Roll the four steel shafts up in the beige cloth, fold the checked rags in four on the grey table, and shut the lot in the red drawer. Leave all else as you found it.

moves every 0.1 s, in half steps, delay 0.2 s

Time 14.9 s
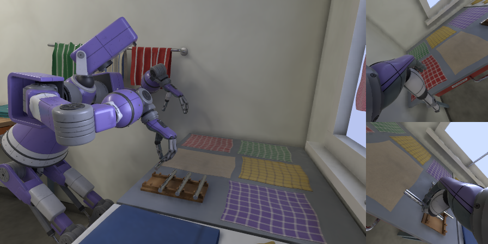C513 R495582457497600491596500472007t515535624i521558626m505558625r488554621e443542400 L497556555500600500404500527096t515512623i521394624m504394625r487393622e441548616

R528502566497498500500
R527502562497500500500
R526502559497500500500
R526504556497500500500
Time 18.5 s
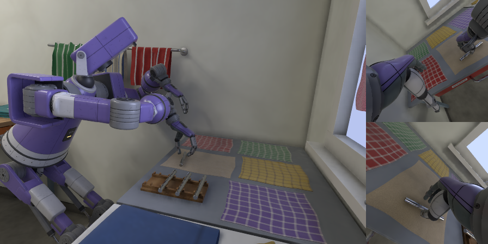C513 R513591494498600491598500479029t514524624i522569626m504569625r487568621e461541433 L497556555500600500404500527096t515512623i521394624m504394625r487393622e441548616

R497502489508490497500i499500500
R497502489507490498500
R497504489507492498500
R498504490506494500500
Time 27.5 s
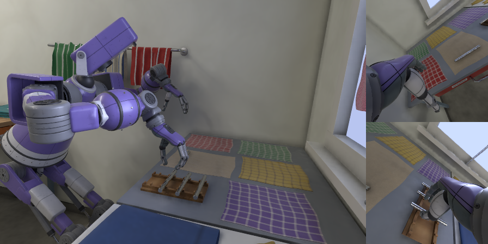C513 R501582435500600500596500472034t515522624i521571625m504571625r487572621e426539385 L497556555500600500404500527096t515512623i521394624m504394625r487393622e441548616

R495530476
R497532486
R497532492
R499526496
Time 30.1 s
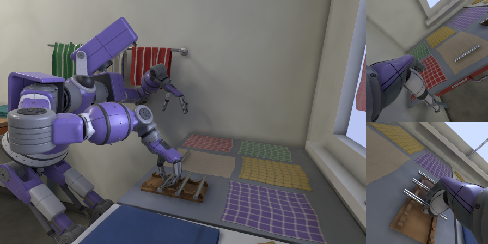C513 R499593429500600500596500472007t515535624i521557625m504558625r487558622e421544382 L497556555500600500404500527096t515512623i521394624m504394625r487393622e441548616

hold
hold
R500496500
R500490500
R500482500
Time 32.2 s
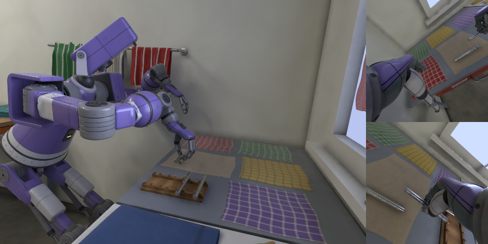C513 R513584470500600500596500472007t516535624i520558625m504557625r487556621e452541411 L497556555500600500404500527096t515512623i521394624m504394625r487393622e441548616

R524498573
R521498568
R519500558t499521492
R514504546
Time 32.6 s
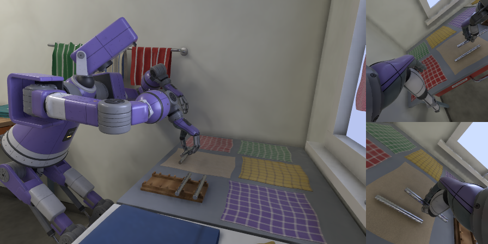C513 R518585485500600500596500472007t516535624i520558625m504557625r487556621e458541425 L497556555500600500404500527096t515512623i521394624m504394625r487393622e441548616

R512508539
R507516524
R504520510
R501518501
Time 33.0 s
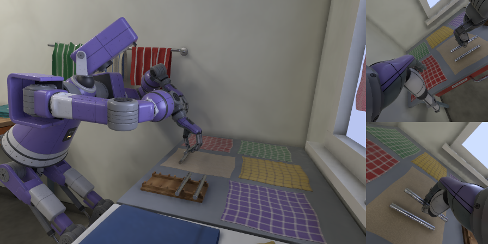C513 R520587493500600500596500472007t515535624i520558625m504557625r487556621e461541433 L497556555500600500404500527096t515512623i521394624m504394625r487393622e441548616

R500512500
hold
hold
hold
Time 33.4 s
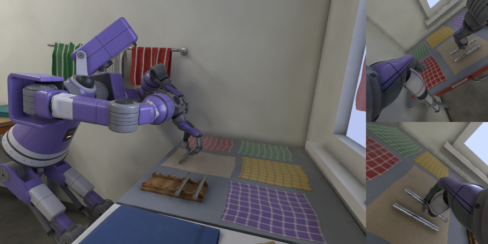C513 R521589493500600500596500472007t515535624i520558625m504557625r487556621e461543433 L497556555500600500404500527096t515512623i521394624m504394625r487393622e441548616

R500502500
R500504500
R500510500
R500514500
R499516501
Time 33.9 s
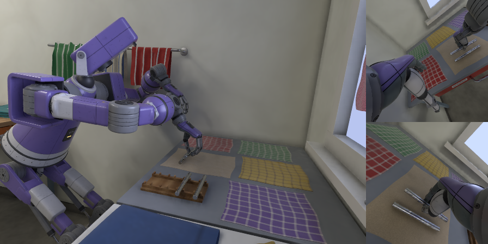C513 R521590493500600500596500472007t515535624i520558625m504557625r487556621e461543433 L497556555500600500404500527096t515512623i521394624m504394625r487393622e441548616

R499514501
R500512500
R500512500
R500508500
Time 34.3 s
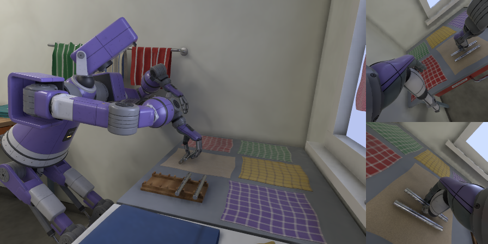C513 R520594494500600500596500472007t515535624i520558625m504557625r487556621e461545433 L497556555500600500404500527096t515512623i521394624m504394625r487393622e441548616

R500504500
Rt498521492i501485494m500496498
hold
hold
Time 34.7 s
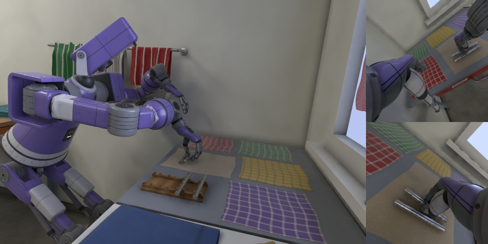C513 R521595494500600500596500472007t515535624i520557625m504557625r487556621e460546433 L497556555500600500404500527096t515512623i521394624m504394625r487393622e441548616

R500500500t499511497i499493498m500498500r500497499
Rt502498501i499502501m500500501r500499500
Rt503490502i500508502m500503501r500502500
Rt502491501i500507501m500504500r500503500
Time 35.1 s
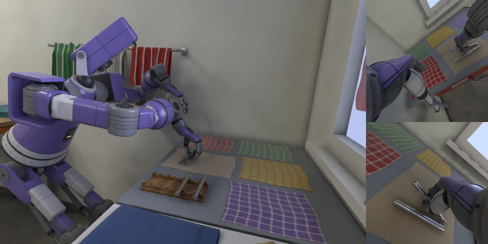C513 R521595493500600500596500472000t513542622i522552624m504555625r487555621e460546433 L497556555500600500404500527096t515512623i521394624m504394625r487393622e441548616

Rt500495500i500505500m500504500r500503500
Rt500497500i499503500m500504500r500504500
Rt500498500i499502500
Rt500499500i499502500r500504500
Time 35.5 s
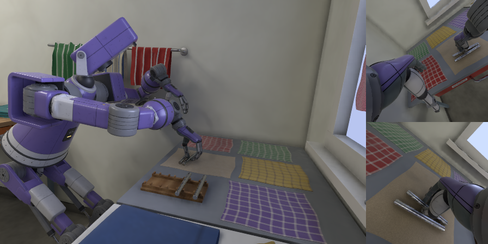C513 R521595493500600500596500472014t515532624i521561625m504560625r487559621e460546433 L497556555500600500404500527096t515512623i521394624m504394625r487393622e441548616

hold
hold
hold
hold
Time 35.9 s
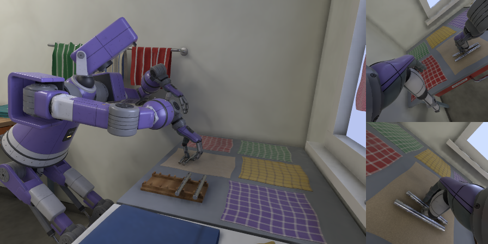C513 R521595493500600500596500472016t515531624i521563625m504562625r487563622e460546433 L497556555500600500404500527096t515512623i521394624m504394625r487393622e441548616

hold
hold
R500498500
R500494500
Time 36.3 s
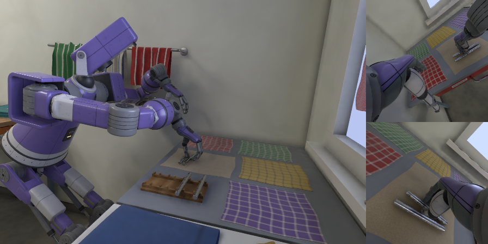C513 R521595493500600500596500472016t515531624i521563625m504562625r487563622e460546433 L497556555500600500404500527096t515512623i521394624m504394625r487393622e441548616

R500488500
R500482500m500501500
R500482500
R500486500
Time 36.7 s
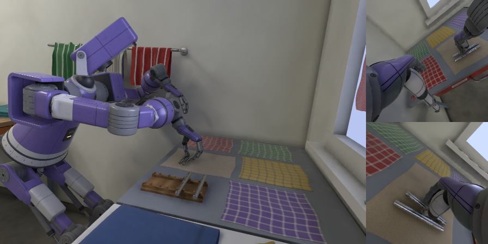C513 R521593494500600500596500472017t515531624i521563625m504562625r487563622e461544433 L497556555500600500404500527096t515512623i521394624m504394625r487393622e441548616

hold
hold
hold
R500492497t500494500i500507500m500507500r500507500
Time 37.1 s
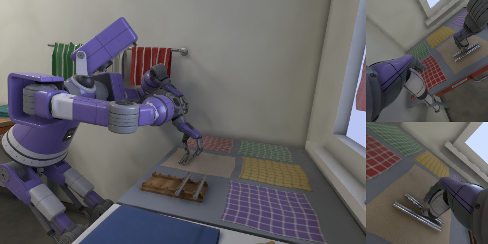C513 R521591494500600500596500472017t515531624i521563625m504563625r487563622e461543433 L497556555500600500404500527096t515512623i521394624m504394625r487393622e441548616

R498484493t500493500m500508500r500508500
R498472487
R497468477
R495470456
R493478435
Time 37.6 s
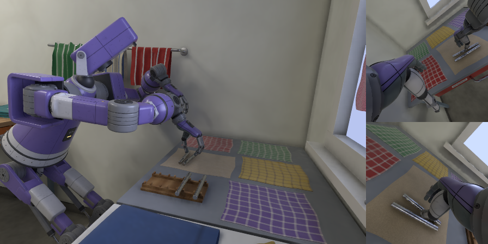C513 R520587492500600500596500472031t515524624i521569625m504570625r487571622e460541431 L497556555500600500404500527096t515512623i521394624m504394625r487393622e441548616

R492488420
R491494414
R490496410
R489496408
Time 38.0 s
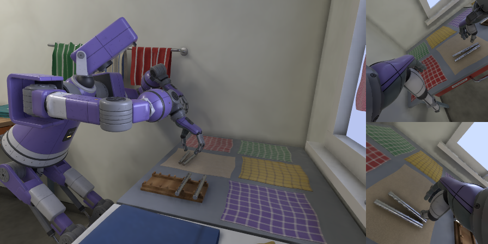C513 R519583478500600500596500472031t515524624i521570625m504571625r487571622e455539417 L497556555500600500404500527096t515512623i521394624m504394625r487393622e441549616

R489498408
R489498408
R490498412
R490498415
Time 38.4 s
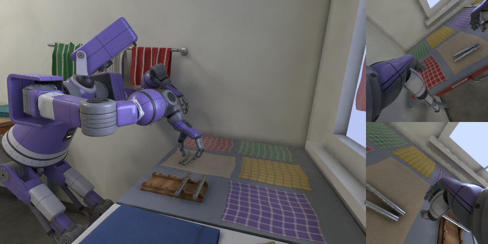C513 R516582459500600500596500472031t515524624i521570625m504571625r487571622e446539403 L497556555500600500404500527096t515512623i521394624m504394625r487393622e441549616

R492498422
R492498425
R493498432
R493500438
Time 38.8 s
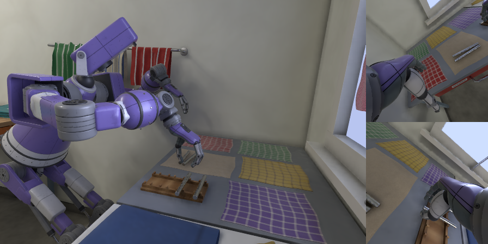C513 R514582442500600500596500472031t515524624i521570625m504571625r487571622e437539393 L497556555500600500404500527096t515512623i521394624m504394625r487393622e441548616

R495506445
R495514453
R494524466
R495532479
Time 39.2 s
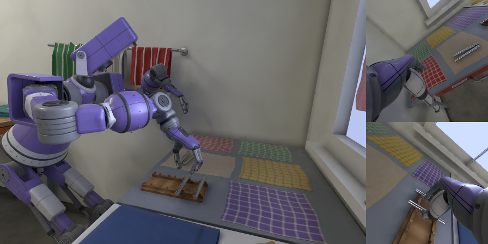C513 R513583430500600500596500472031t515524624i521570625m504571625r487571622e430540388 L497556555500600500404500527096t515512623i521394624m504394625r487393622e441548616

R497534489
R500528492
R498524493
R499520496
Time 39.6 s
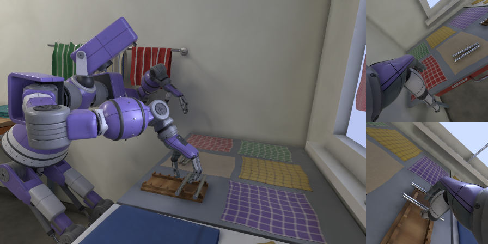C513 R512589426500600500596500472031t515524624i521570625m504571625r487571622e428543386 L497556555500600500404500527096t515512623i521394624m504394625r487393622e441548616

R499512499
R500508500
R500504500
hold
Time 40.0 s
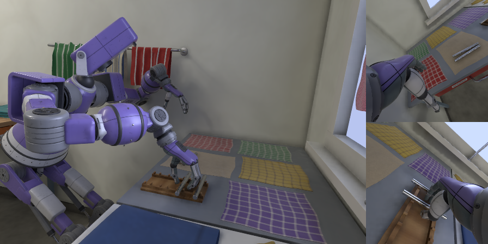C513 R512592425500600500596500472031t515524624i521570625m504571625r487571622e427544386 L497556555500600500404500527096t515512623i521394624m504394625r487393622e441548616

hold
Rt500502500i500497500m500498500r500497500
Rt500504500i500495500m500496500r500495500
Rm500496500r500495500
Ri500495500m500496500r500495500
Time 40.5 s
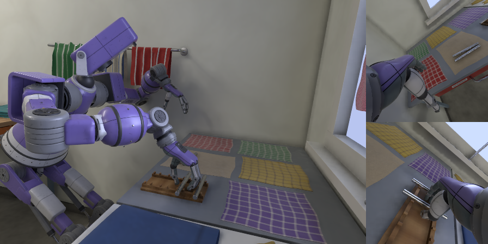C513 R512592425500600500596500472029t515525624i521568625m504570625r487570622e427544386 L497556555500600500404500527096t515512623i521394624m504394625r487393622e441548616

Rt500503500i500495500m500496500r500495500
Ri500495500m500496500r500495500
Ri500495500m500496500r500495500
Rt500503500i500495500m500496500r500495500
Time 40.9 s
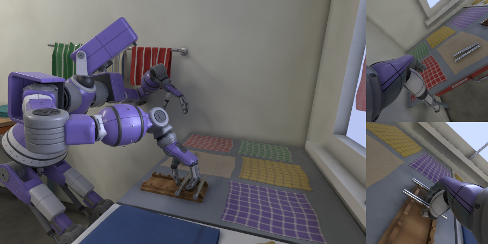C513 R512592425500600500596500472019t515528624i521562625m504564625r487563622e427544386 L497556555500600500404500527096t515512623i521394624m504394625r487393622e441548616

Ri500494500m500496501r500495500
Rt500503500i500500499m500495500r500495500
Rt500503500i500501499m500495500r500499500
Rt500499500m500494499
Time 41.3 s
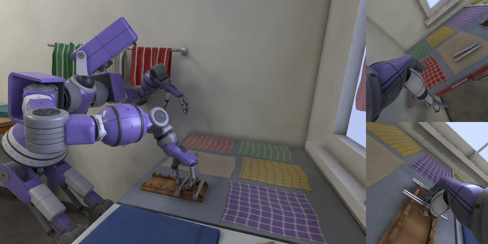C513 R512592425500600500596500472012t515531624i521557626m504559626r487558622e427544386 L497556555500600500404500527096t515512623i521394624m504394625r487393622e441548616

Rt500503499i500498499m500499499r501498499
Rt501511497i500493498m500497498r501496499
Rt502520493i500489496m501495497
Rt502522492i500488496m501494497r500496498
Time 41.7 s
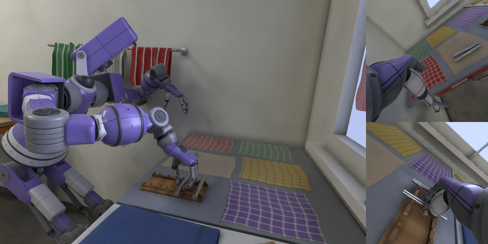C513 R512592425500600500596500472010t515532624i521557625m504557625r488557622e427544386 L497556555500600500404500527096t515512623i521394624m504394625r487393622e441548616

Rr500495498
Rm500494497
hold
Ri498488495
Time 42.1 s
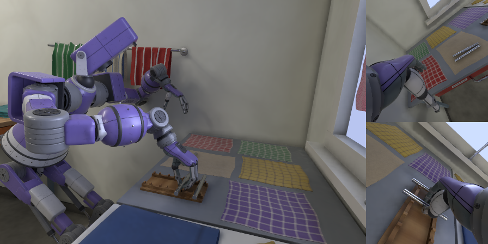C513 R512593425500600500596500472007t515534623i521556625m504556625r487556622e427544386 L497556555500600500404500527096t515512623i521394624m504394625r487393622e441548616

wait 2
R500496500
R500490500
R500482500
R500474500
R501466504
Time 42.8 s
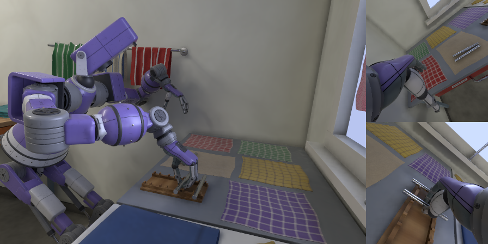C513 R512591425500600500596500472007t516534623i520556625m504556625r487555622e427544386 L497556555500600500404500527096t515512623i521394624m504394625r487393622e441548616

R503462514
R508472532
R512484548500498500500
R515494562
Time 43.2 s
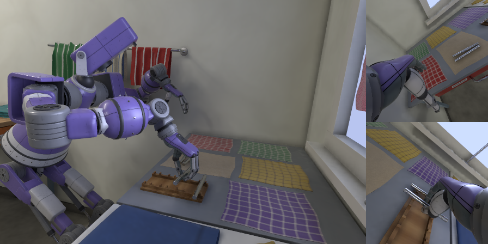C513 R513585428500600500596500472007t516534623i520557625m504556625r487555621e429541387 L497556555500600500404500527096t515512623i521394624m504394625r487393622e441548616

R517498572
R518500576
R518500582500498500500
R518500582t500519493i500487495r501498499
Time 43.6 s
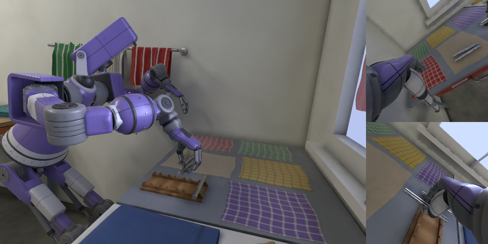C513 R516584442500600500596500473007t516534623i520557625m504556625r487555621e439541395 L497556555500600500404500527096t515512623i521394624m504394625r487393622e441548616

R518500582500498500500
R518500582499498499500
R518500582
R518500582500498500500
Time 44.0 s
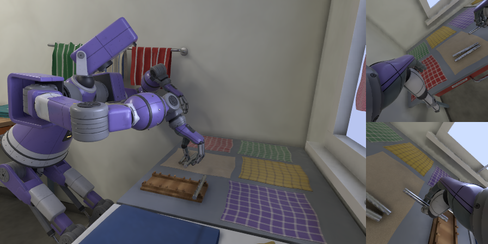C513 R520584459500600500597500474007t516534623i521556625m504556625r488555621e448541406 L497556555500600500404500527096t515512623i521394624m504394625r487393622e441548616

R520498583
R517498580501496499500
R517498575
R515500565
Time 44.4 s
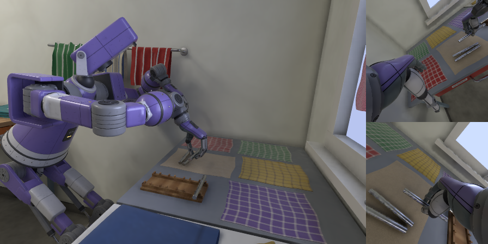C513 R524584476500600500597500476007t516534623i521556625m504556625r488555621e456541419 L497556555500600500404500527096t515512623i521394624m504394625r487393622e441548616

R514500558
R511504549500498500500
R509508542
R506516525
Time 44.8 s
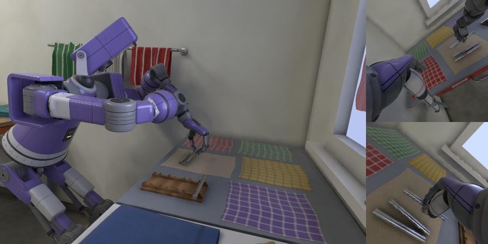C513 R527585488500600500597500477007t516534623i521556625m504556625r488555621e460541430 L497556555500600500404500527096t515512623i521394624m504394625r487393622e441548616

R503520511
R500518503
R500512500
Rt499519493i499486494m500495498r500499500
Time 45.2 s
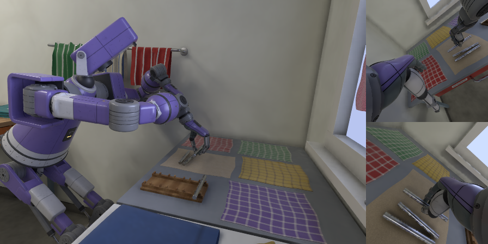C513 R528589491500600500597500477007t516534623i521556625m504556625r488555621e461542434 L497556555500600500404500527096t515512623i521394624m504394625r487393622e441548616

hold
hold
R500502500r500497499
R500506500
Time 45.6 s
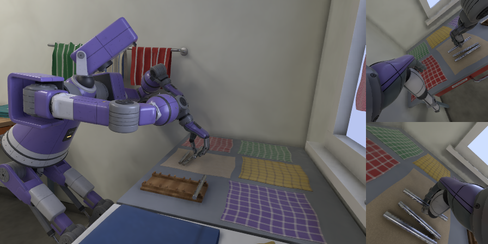C513 R528589491500600500597500477007t515534623i521556625m504556625r488556622e461543434 L497556555500600500404500527096t515512623i521394624m504394625r487393622e441548616

R500510500
R500512503500498500500
R500516503
R500516503
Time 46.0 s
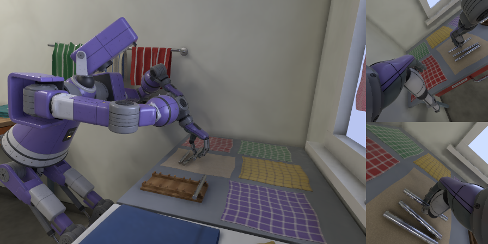C513 R528591492500600500597500478007t515534623i521556625m504556625r487556622e461544434 L497556555500600500404500527096t515512623i521394624m504394625r487393622e441548616

R501514501
R500510503500498500500
R499506501
R499504501
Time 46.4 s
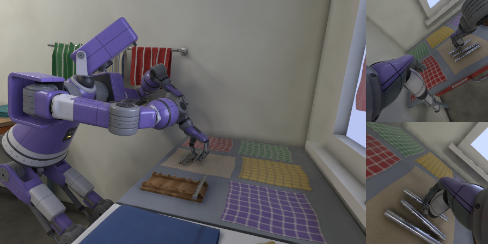C513 R528594492500600500598500478007t515534623i521556625m504556625r487556622e461545434 L497556555500600500404500527096t515512623i521394624m504394625r487393622e441548616

hold
hold
hold
Rt500510497i500493497m501497499r500498499
Rt500499500i500499500m500499500r500499500
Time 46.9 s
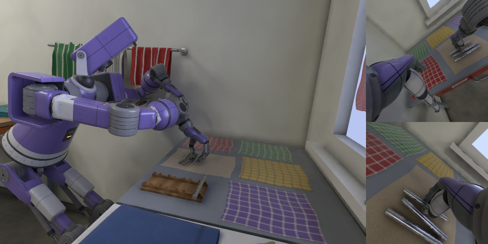C513 R528595492500600500598500479007t515534623i521556625m504556625r487556622e461546434 L497556555500600500404500527096t515512623i521394624m504394625r487393622e441548616

Ri500501500m500501500r500501500
Rt500499500i500502500m500502500r500502500
Rt500499500i500502500m500503500r500503500
Ri500502500r500503500
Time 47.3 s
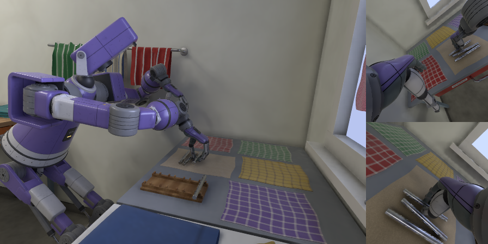C513 R528595492500600500598500479012t515531624i521558625m504558626r487557622e461546434 L497556555500600500404500527096t515512623i521394624m504394625r487393622e441548616

hold
Ri500503500m500504500r500505500
hold
hold
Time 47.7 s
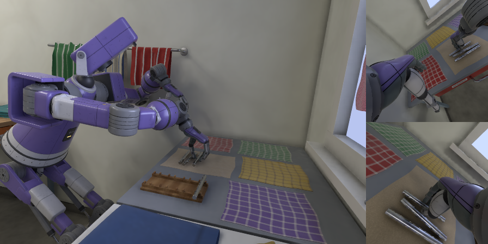C513 R528595492500600500598500479015t515531624i521561625m504560625r487560622e461546434 L497556555500600500404500527096t515512623i521394624m504394625r487393622e441548616

hold
hold
hold
hold
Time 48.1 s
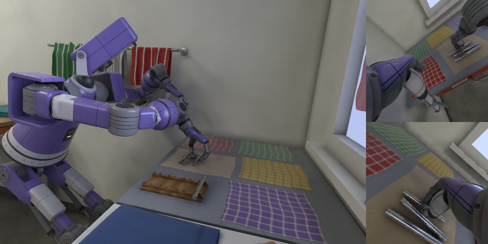C513 R528595492500600500598500479017t516530624i521562625m504563625r487564622e461546434 L497556555500600500404500527096t515512623i521394624m504394625r487393622e441548616

hold
hold
R500498500
R500494500
